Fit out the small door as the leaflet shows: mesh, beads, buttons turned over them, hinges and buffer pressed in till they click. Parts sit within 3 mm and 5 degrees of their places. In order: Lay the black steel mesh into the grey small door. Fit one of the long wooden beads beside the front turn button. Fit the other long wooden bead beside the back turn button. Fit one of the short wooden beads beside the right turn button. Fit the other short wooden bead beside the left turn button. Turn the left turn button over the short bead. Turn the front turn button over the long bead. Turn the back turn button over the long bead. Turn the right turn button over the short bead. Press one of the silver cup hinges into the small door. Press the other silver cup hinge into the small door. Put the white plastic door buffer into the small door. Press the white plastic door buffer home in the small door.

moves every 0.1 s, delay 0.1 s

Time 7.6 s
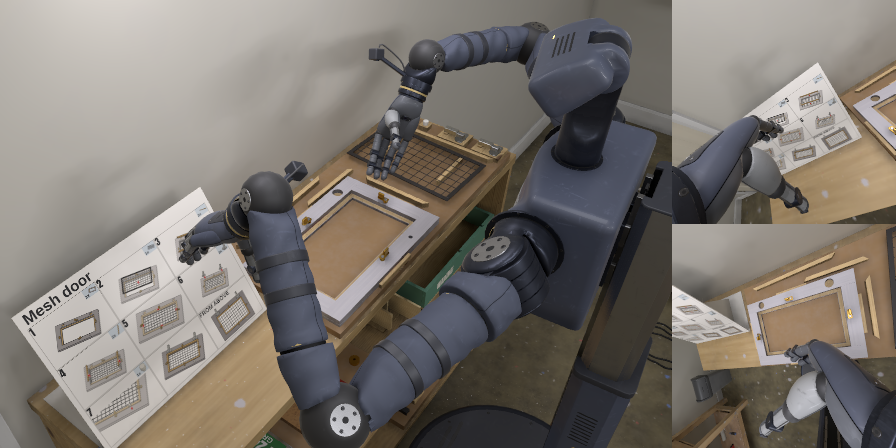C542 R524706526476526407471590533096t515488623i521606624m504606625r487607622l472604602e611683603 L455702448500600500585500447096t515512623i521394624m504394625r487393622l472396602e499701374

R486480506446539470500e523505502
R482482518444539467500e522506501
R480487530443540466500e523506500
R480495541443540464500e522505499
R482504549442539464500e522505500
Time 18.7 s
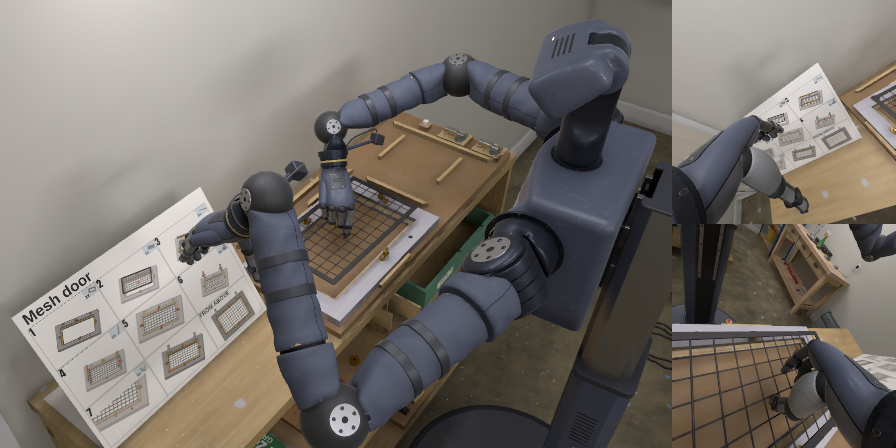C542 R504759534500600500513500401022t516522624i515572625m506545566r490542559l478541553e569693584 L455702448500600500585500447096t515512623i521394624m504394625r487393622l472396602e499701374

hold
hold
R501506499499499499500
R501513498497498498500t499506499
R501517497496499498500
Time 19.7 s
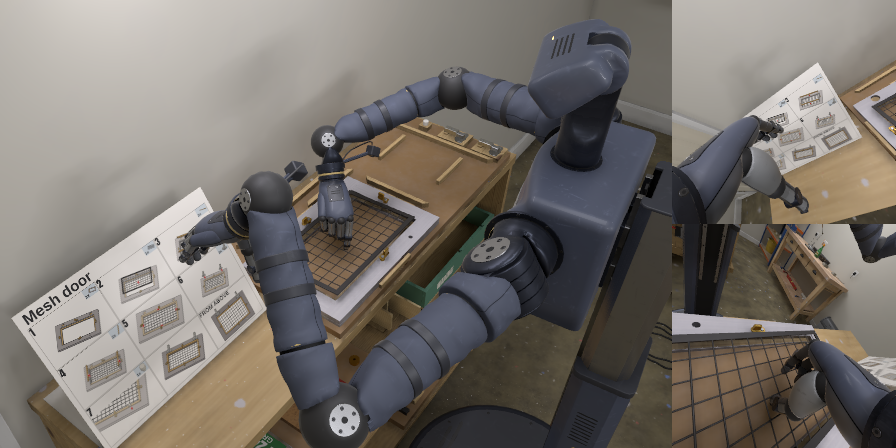C542 R504768533503600495515494401021t515522624i515572625m506545566r490542559l478541553e567699582 L455702448500600500585500447096t515512623i521394624m504394625r487393622l472396602e499701374

R500502504
R500501504
R500502502
R500503501501500500500
R500504499502500501500
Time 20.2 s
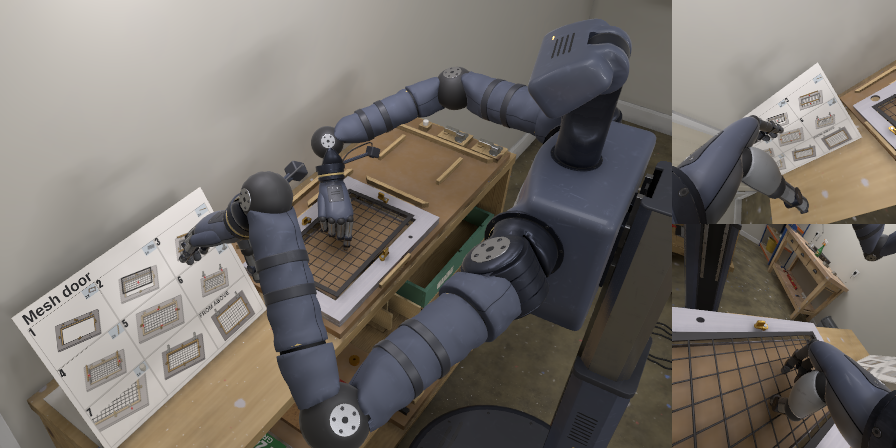C542 R504769534503600495515495401021t515522624i515572625m506545566r490542559l478541553e567700582 L455702448500600500585500447096t515512623i521394624m504394625r487393622l472396602e499701374

R501504499503500502500
R501503499503500501500
R501502498503500501500
Rt501505499i500496499
Ri500496499
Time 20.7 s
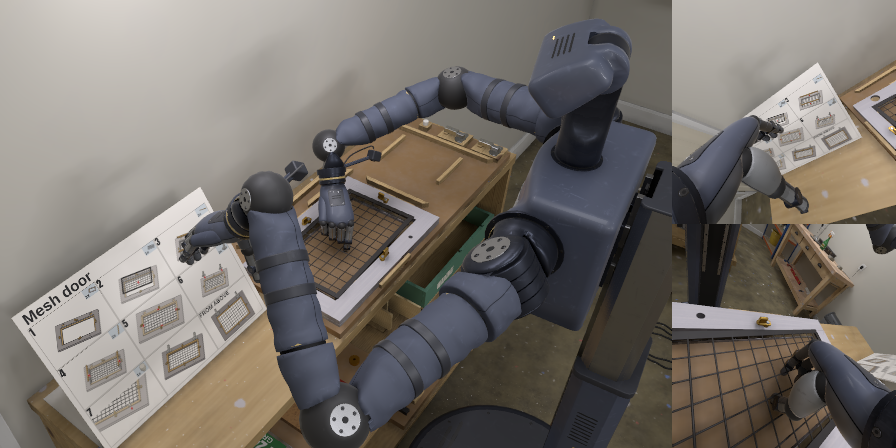C542 R504771534501600500515500401018t515524624i515568625m506545566r490542559l478541553e567699582 L455702448500600500585500447096t515512623i521394624m504394625r487393622l472396602e499701374

Rt501505500
hold
Rt500503500i500497500
Rt500501500i500499500
Rt500499499i500501500
Rt500498500i500502500
Rt500497500i500503500
Rt500496500i500504500
Rt500490500i500509500m500499504r500499503l500500502
R500500500t500492500i500509500m500499505r500499505l500500503
Rt500494500m500500506l501498505
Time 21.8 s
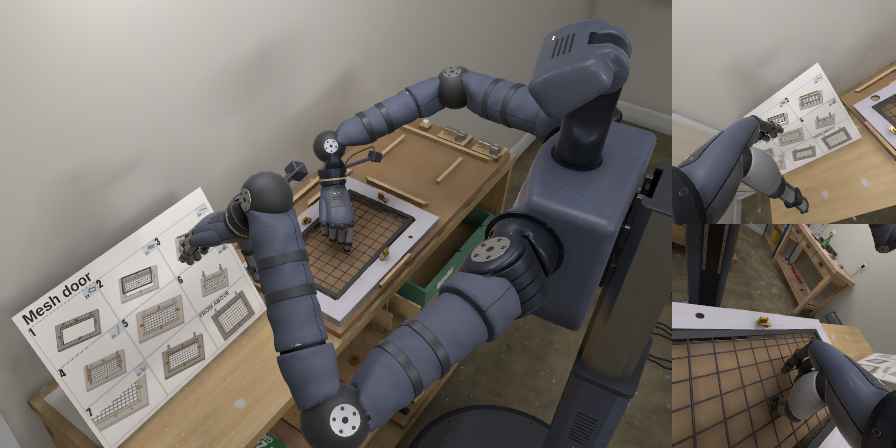C542 R504771534501600500515500401025t515519624i515574625m506544567r490542559l478541553e567699582 L455702448500600500585500447096t515512623i521394624m504394625r487393622l472396602e499701374

Rm500500505r500499504l501498503
Rr500500502l501499503
Rt500499500r500500502
R500499500i500501501
R500493500t500498501
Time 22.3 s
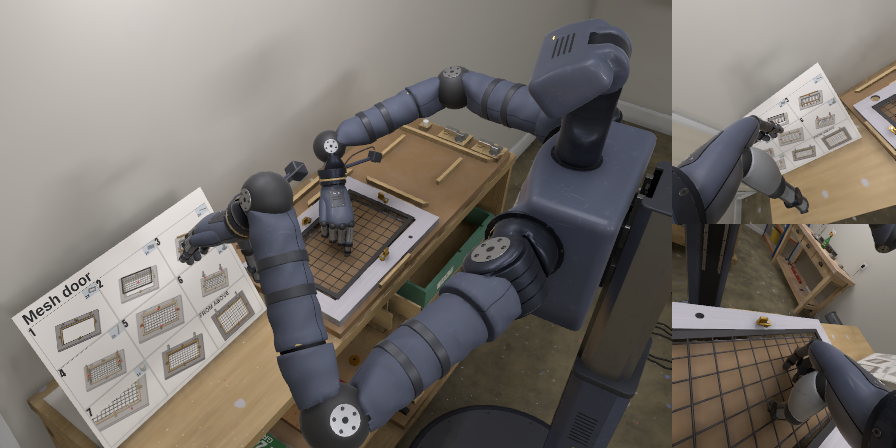C542 R504771534501600500515500401034t515513624i515580625m506544574r490541566l479539559e567699582 L455702448500600500585500447096t515512623i521394624m504394625r487393622l472396602e499701374

R500486500i500501501
R500478500
R500473500t500501500
R500475500i500500499e502484503
R501481500
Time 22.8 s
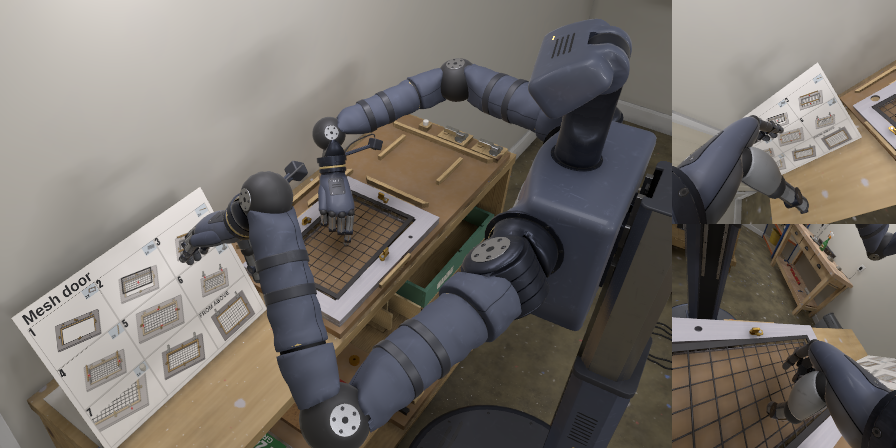C542 R504760534500600500515500401035t515512625i515581626m506544574r490541566l479539559e568693583 L455702448500600500585500447096t515512623i521394624m504394625r487393622l472396602e499701374

R501490501
R500497500
hold
R500500500
hold
Rt500497500i501504501m500500504
Rt500490501i503511502m499505523
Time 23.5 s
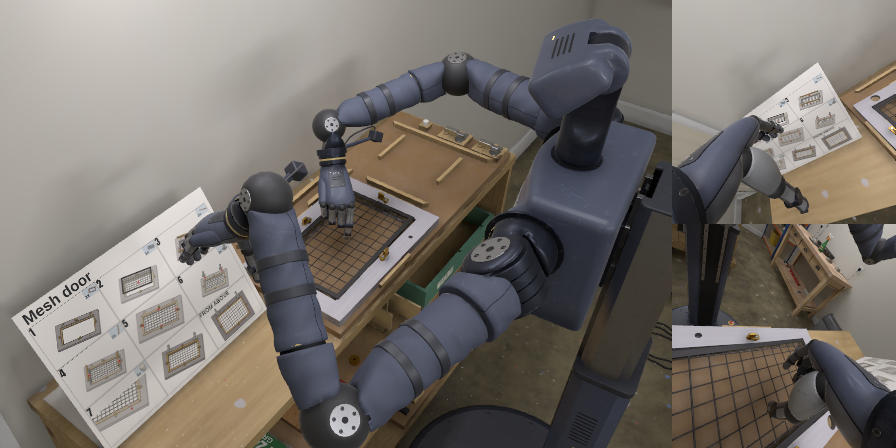C542 R504757534501600500515500401035t515512625i515581625m506544574r490541566l479539559e568692584 L455702448500600500585500447096t515512623i521394624m504394625r487393622l472396602e499701374

Rt500481500i505519500m498528544
Rt500479498i506519498m497552544
Ri506513498m499549528
Rm503537508
Rm503519500
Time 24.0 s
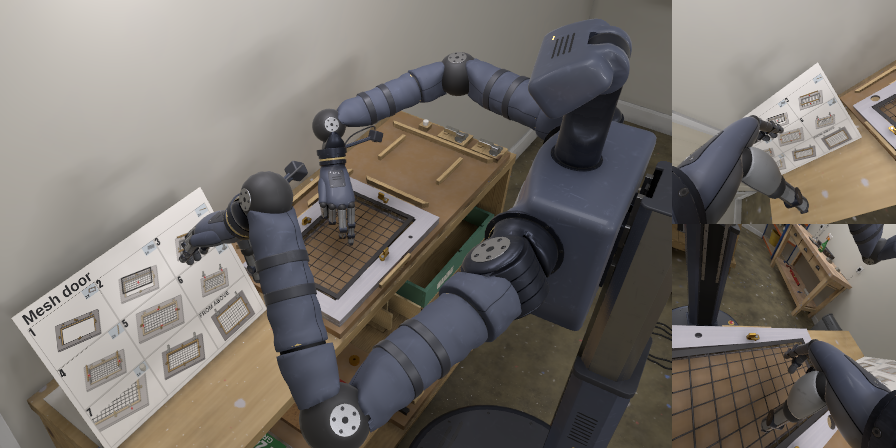C542 R504757534501600500515500401095t515490624i523606624m504593626r490541566l479539559e568692584 L455702448500600500585500447096t515512623i521394624m504394625r487393622l472396602e499701374

hold
Rm501504500
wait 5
Rm500499500
Ri498502499m499486500
Ri495502499m498460489
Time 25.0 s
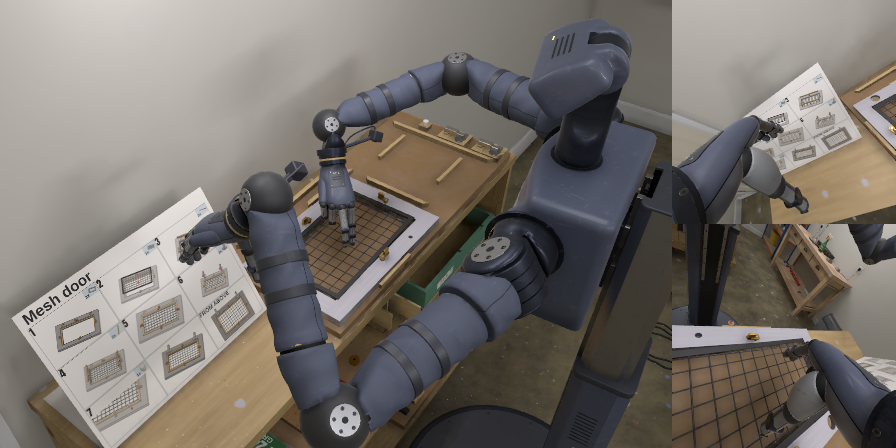C542 R504757534501600500515500401096t515488623i524604625m507606625r490541566l479539559e568692584 L455702448500600500585500447096t515512623i521394624m504394625r487393622l472396602e499701374

Ri493502499m499444466
Ri494502499m501454453
Rm502477462
Rm501494481
Rm500499493
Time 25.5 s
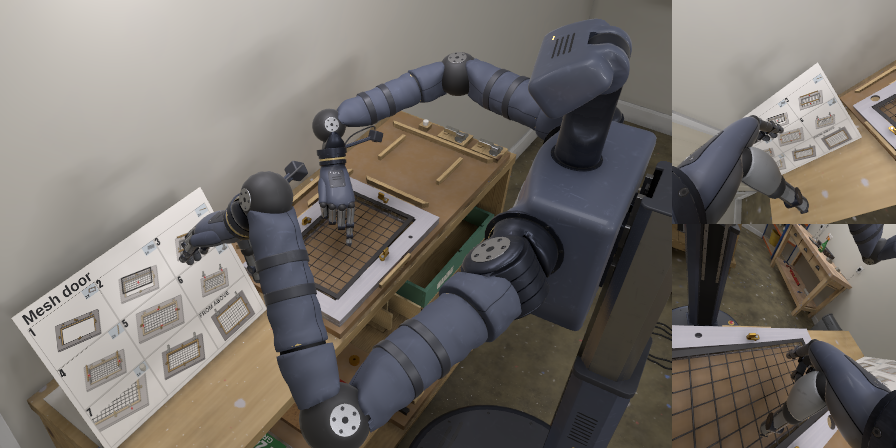C542 R504757534501600500515500401072t515488623i516605624m506545581r490541566l479539559e568692584 L455702448500600500585500447096t515512623i521394624m504394625r487393622l472396602e499701374

hold
Rt500512501i499493501
R500502500t500516501i499489501
R500503500t500515501i500488501
R501504500t500512500i500487500
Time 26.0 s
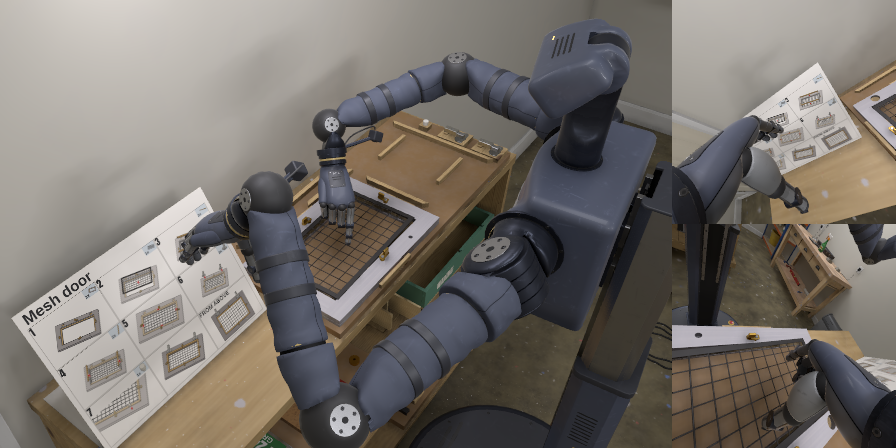C542 R504758534501600500515500401054t515501624i515596625m506544574r490541566l479539559e568692583 L455702448500600500585500447096t515512623i521394624m504394625r487393622l472396602e499701374

R501504500t500506500i500487500
R500504500t500507500i500489500
R500504500t500505500
R500504500500499500500
R501504500t500501500
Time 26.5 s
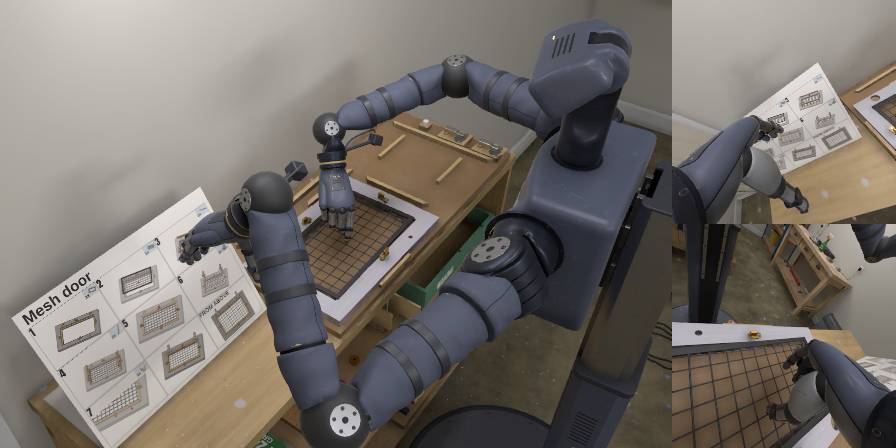C542 R504760534501600500515500401036t515511624i515581625m506544574r490541566l479539559e568693583 L455702448500600500585500447096t515512623i521394624m504394625r487393622l472396602e499701374

R501504500t500501500i500497500
R500504500t501505500i501493500m500500497r500500498l500500498
R500504500t500501500i500501500m500499500r500500501l500500501
R500504500i500503500m500500501r500500501l500500501
R500504500
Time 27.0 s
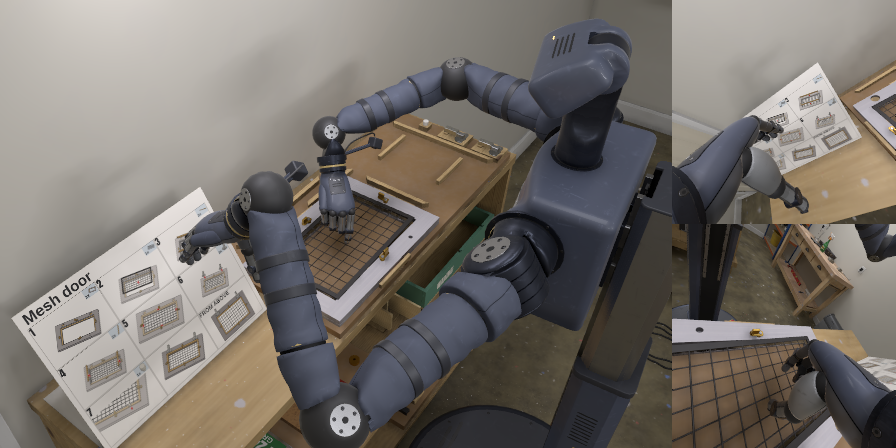C542 R504762534501600500516500401030t515515624i515576625m506544573r490541565l478539558e567695583 L455702448500600500585500447096t515512623i521394624m504394625r487393622l472396602e499701374

R500503500
R501502500
R501502500500499501500
hold
hold
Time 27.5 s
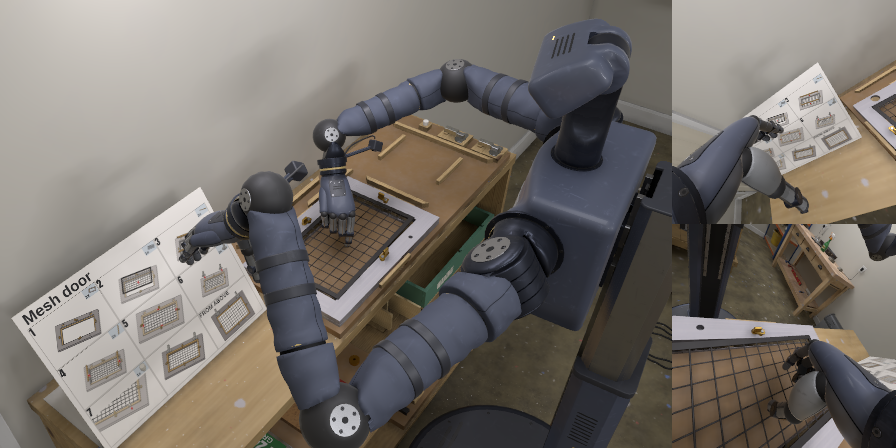C542 R505764534500600500517500401033t515514624i515580625m506544575r490541566l478539560e568696583 L455702448500600500585500447096t515512623i521394624m504394625r487393622l472396602e499701374

hold
R500505500
R500511500
R500514499e497505497
R500512500
R500507500
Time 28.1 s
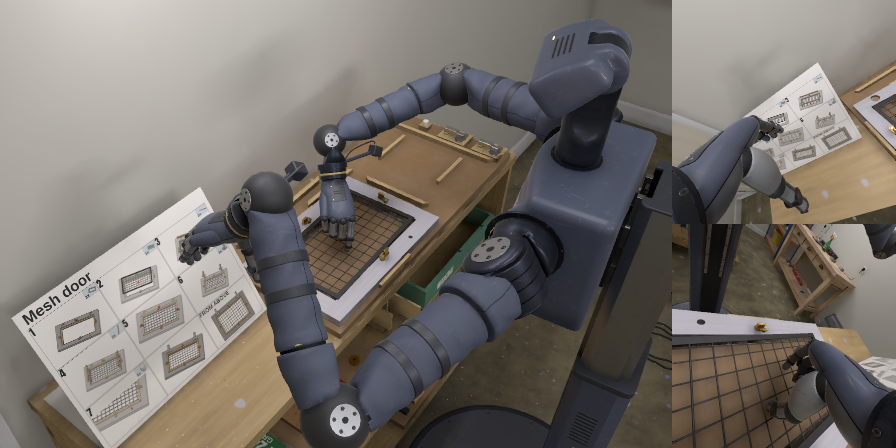C542 R504768534500600500517500401033t515514624i515580625m506544575r490541566l478539560e567697582 L455702448500600500585500447096t515512623i521394624m504394625r487393622l472396602e499701374

hold
hold
hold
Rt500505500i500495500
hold
Rt500505500i500495500
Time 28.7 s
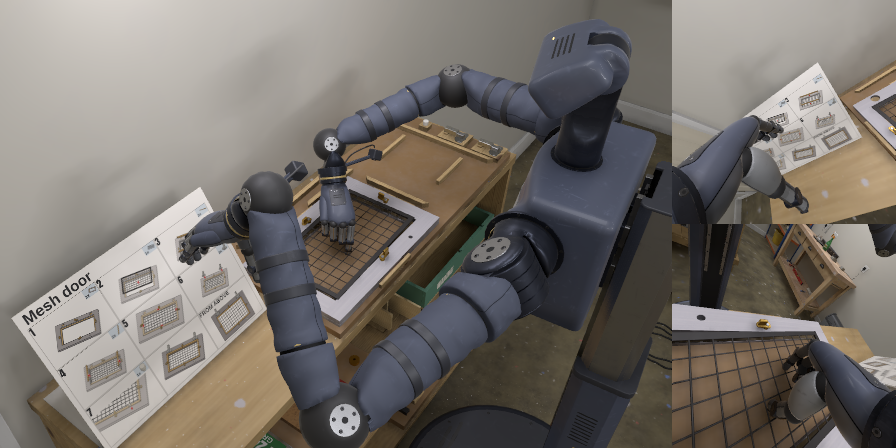C542 R504770534500600500517500401030t515516625i515578625m506544575r490541566l478539560e567698582 L455702448500600500585500447096t515512623i521394624m504394625r487393622l472396602e499701374

Rt500504500i500495500
Rt500504500i500495500
Rt500499500i500495500
Ri500495500
Rt500503499i500497499m500500499r500500499
Rt500506499i500497499m500500497r500500497l501500498
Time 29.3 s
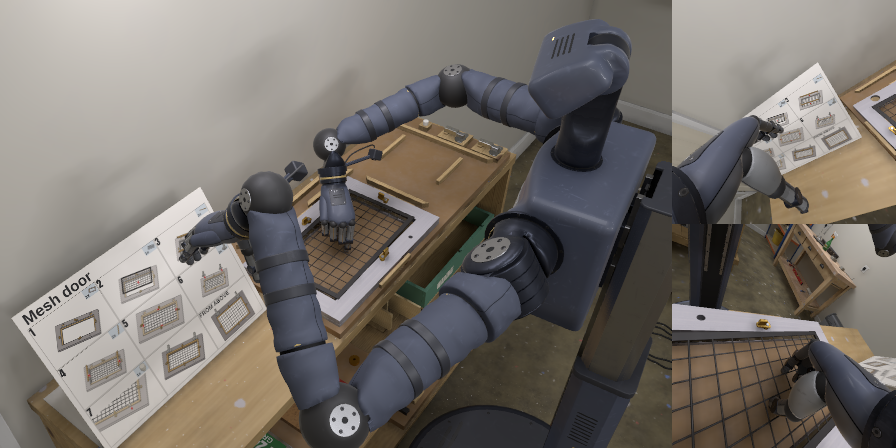C542 R504770533500600500517500401024t515518625i515571625m506544574r490541566l478539560e567698582 L455702448500600500585500447096t515512623i521394624m504394625r487393622l472396602e499701374

Rt500507499i500497499
Rm500500497r500500497l501500497
Rt500504500m500500497r500500497
Rm500500497l500500498
Rr500501498l500501498
hold
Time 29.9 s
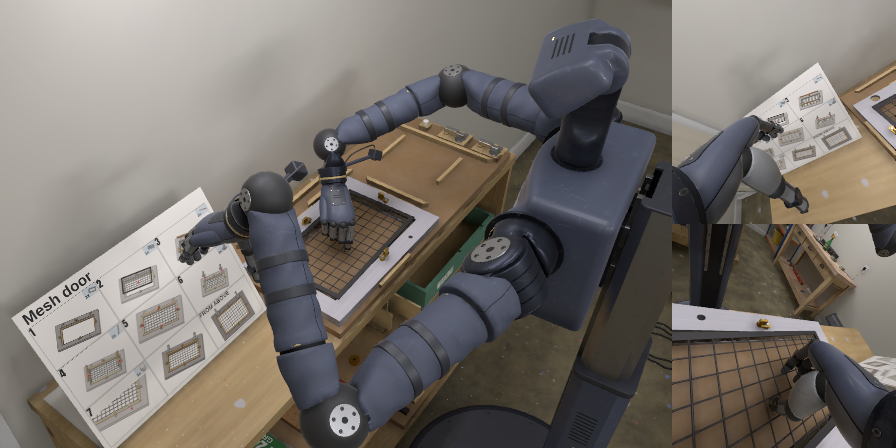C542 R504770534500600500517500401022t515520624i515571625m506544569r490540562l479539556e567698582 L455702448500600500585500447096t515512623i521394624m504394625r487393622l472396602e499701374

R500497500499500500500
R500494499498500500500
R500492499497502499500
R500493498496503498500
R500495499497503498500
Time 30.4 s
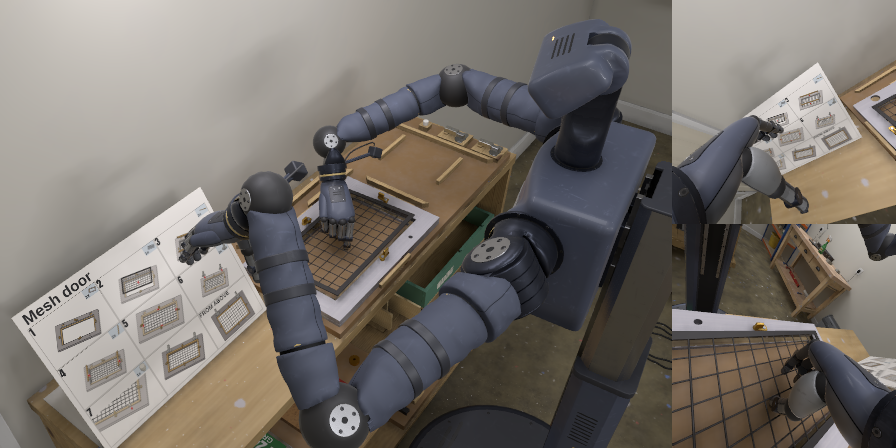C542 R504767533501600497515497401022t515520625i515571625m506544569r490541561l479540555e567698582 L455702448500600500585500447096t515512623i521394624m504394625r487393622l472396602e499701374

hold
hold
hold
Rt500506499i501495499m500500499r500500499
Rt500507499i501494499m500500498l500500499
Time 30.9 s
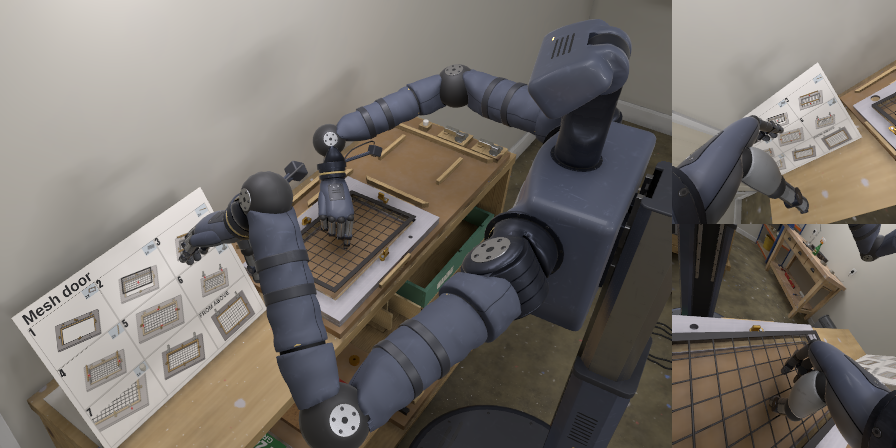C542 R504767533502600495513495401022t515520625i515571625m506544569r490541561l479540555e568699583 L455702448500600500585500447096t515512623i521394624m504394625r487393622l472396602e499701374

Rr500501498
Rm500500498l500500498
hold
R501500499500500501500
R502501499500500503500
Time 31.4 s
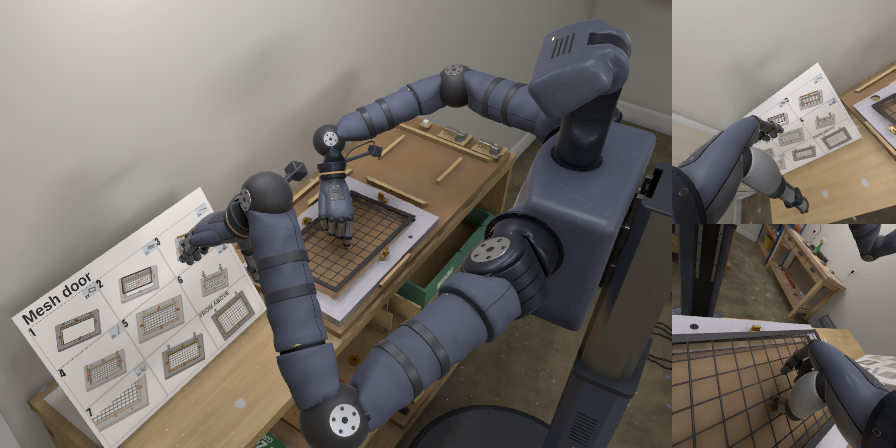C542 R504767533502600495513495401021t515521624i515570625m506544566r490542559l478540553e568699583 L455702448500600500585500447096t515512623i521394624m504394625r487393622l472396602e499701374

R502503499
R501503500501500501500
R500503500
R499502502
R500502503
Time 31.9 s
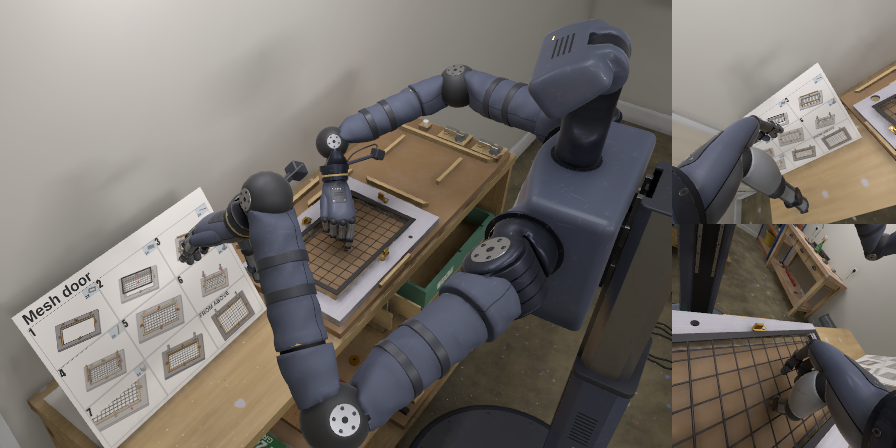C542 R505768533499600496513496401021t515521624i515570625m506544566r490542559l478540553e569699583 L455702448500600500585500447096t515512623i521394624m504394625r487393622l472396602e499701374

R500501504
R500501504
R500502502501501501500
R500503500502500501500
R501503499503500501500
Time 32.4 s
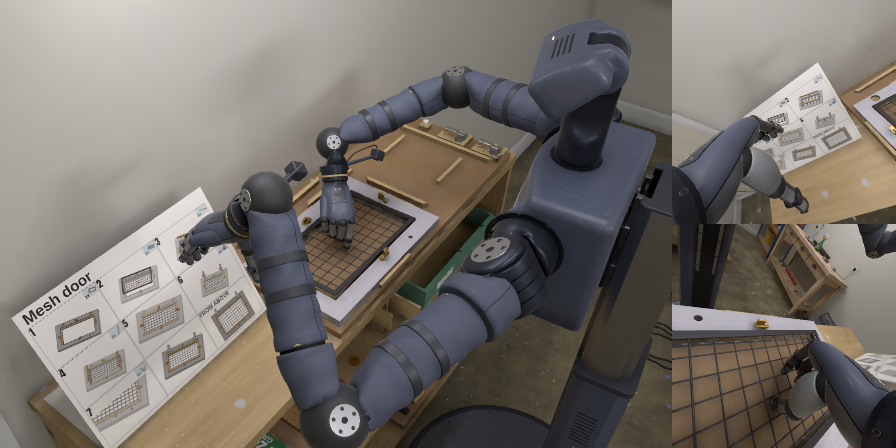C542 R504770534499600497513497401021t515521624i515571625m506544566r490542559l478540553e569700584 L455702448500600500585500447096t515512623i521394624m504394625r487393622l472396602e499701374

R501503499503500501500
R501502498502500502500
R501501498502500501500
hold
hold
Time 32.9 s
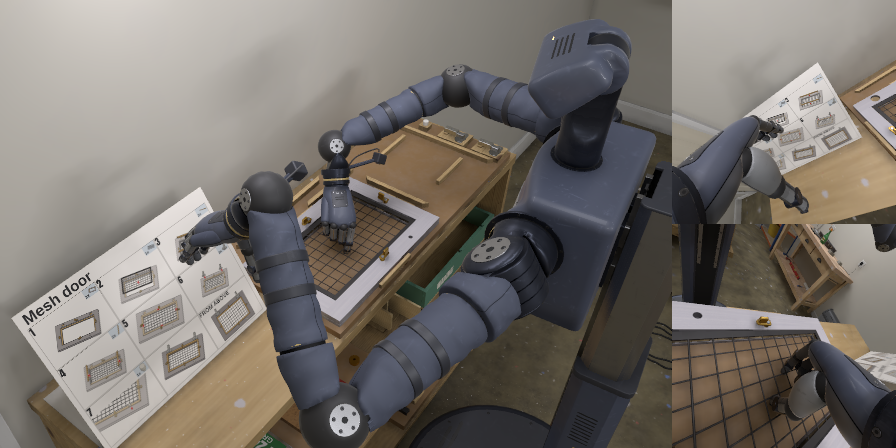C542 R505771534497600501513502401021t515521624i515571625m506544566r490542559l478540553e569699584 L455702448500600500585500447096t515512623i521394624m504394625r487393622l472396602e499701374

R500500499500500501500
R500500499500501501500
R500500499500501502500e500496501
R500500500501501502500
R500500500501500502500t501507499r500500499
